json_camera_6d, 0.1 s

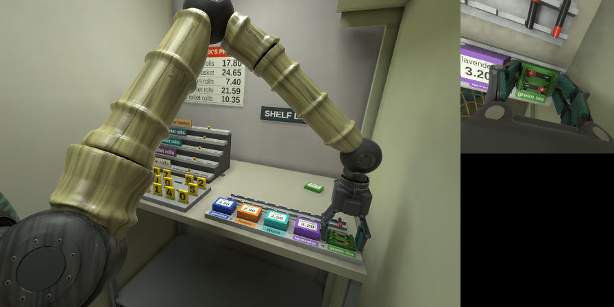R 304 225 573, -4 95 30, 92 15 -37, 74. Camera 1249, 4 -95 -30
{"arm": {"position": [0.304, 0.225, 0.573], "rotation": [0.397, -0.260, 0.880, 0.917, 0.149, -0.370], "gripper": 0.074}}

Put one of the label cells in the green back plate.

{"arm": {"position": [0.303, 0.224, 0.572], "rotation": [0.397, -0.260, 0.880, 0.917, 0.150, -0.370], "gripper": 0.080}}
